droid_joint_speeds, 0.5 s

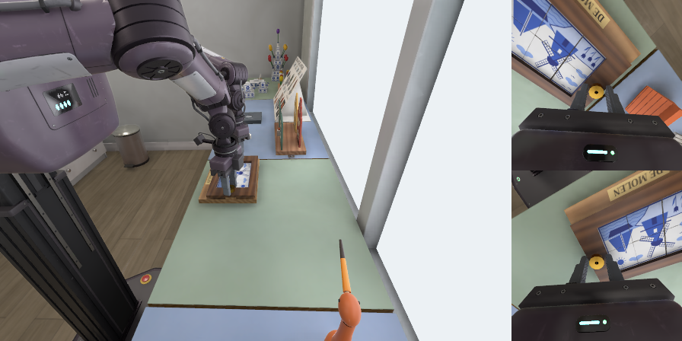R joints 97 -21 -121 78 -59 13 -151, 369 151 49, 0 0 -100, 31 95 0, 34. L joints 73 79 -94 113 -71 -11 160, 369 361 48, 0 0 -100, -61 79 0, 33. Torso joints 710. Base. Camera 494 -423 482, -6 84 -54, 100 5 -4

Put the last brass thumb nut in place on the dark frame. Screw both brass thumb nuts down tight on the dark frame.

[-0.22, 0.10, 0.23, -0.08, -0.28, -0.22, 0.74, 0.84, -0.01, 0.00, 0.01, -0.01, -0.01, 0.01, -0.94, 0.83, 0.000, 0.000, 0.000, 0.000]
